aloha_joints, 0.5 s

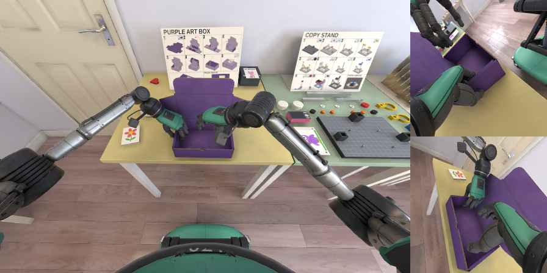R joints 35 30 -39 124 39 -77 9, 444 -17 890, 9 6 -99, 68 73 10, 80, tips 15 -1 124, 21 94 125, 4 94 125, -13 95 122, -28 96 107. L joints 56 36 -54 79 92 -77 -73, 504 124 788, -1 -1 -100, 17 98 -1, 4, tips 16 -42 122, 21 -62 125, 5 -60 124, -12 -59 120, -27 -60 109. Torso joints 235. Base. Head 0 45. Camera 138 0 1278, 61 0 -80, 0 -100 0
[0.971, 0.637, -0.946, 1.371, 1.609, -1.351, -1.267, 0.04, 0.016, -0.042, 0.122, 0.021, -0.062, 0.125, 0.005, -0.060, 0.124, -0.012, -0.059, 0.120, -0.027, -0.060, 0.109, 0.615, 0.529, -0.685, 2.166, 0.674, -1.350, 0.156, 0.83, 0.015, -0.001, 0.124, 0.021, 0.094, 0.125, 0.004, 0.094, 0.125, -0.013, 0.095, 0.122, -0.028, 0.096, 0.107, 0.235, 0.000, 0.000, 0.000, 0.001, 0.785]

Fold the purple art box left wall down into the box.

[0.971, 0.637, -0.947, 1.371, 1.608, -1.350, -1.267, 0.00, 0.022, -0.065, 0.111, 0.020, -0.044, 0.118, 0.005, -0.057, 0.122, -0.012, -0.057, 0.120, -0.027, -0.060, 0.109, 0.553, 0.259, -0.956, 2.201, 0.044, -1.549, 0.638, 0.83, 0.015, -0.001, 0.124, 0.020, 0.094, 0.125, 0.004, 0.094, 0.125, -0.012, 0.095, 0.122, -0.027, 0.096, 0.107, 0.235, 0.000, 0.000, 0.000, 0.002, 0.785]
